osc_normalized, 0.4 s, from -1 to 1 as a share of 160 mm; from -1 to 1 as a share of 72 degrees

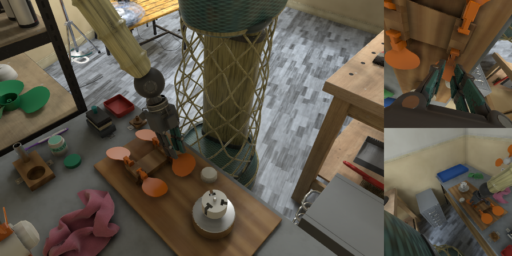R 590 128 89, 9 36 -93, -97 26 0, 23. Base. Camera 1075 486 775, -61 -37 -70, -50 86 -1

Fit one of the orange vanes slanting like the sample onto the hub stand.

[-0.004, 0.005, -0.072, 0.000, 0.000, 0.000, 0.59, 0.000, 0.000, 0.000]
